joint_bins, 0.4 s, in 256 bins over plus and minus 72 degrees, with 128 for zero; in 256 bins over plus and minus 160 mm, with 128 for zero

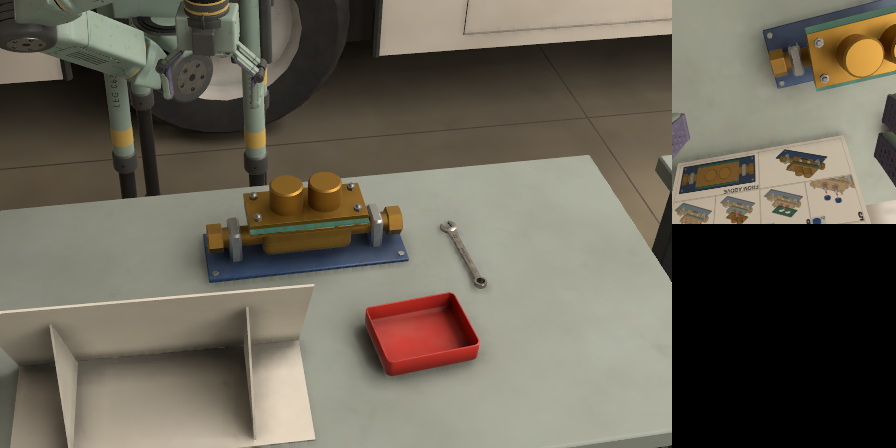R joints 46 124 -52 97 -47 115 -103, 562 106 311, 1 1 -100, 7 100 1, 120. Torso joints 604. Base. Camera 1814 241 1130, -76 3 -65, 2 100 3

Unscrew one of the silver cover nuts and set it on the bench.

130 129 127 130 129 125 138 244 128 128 128 128
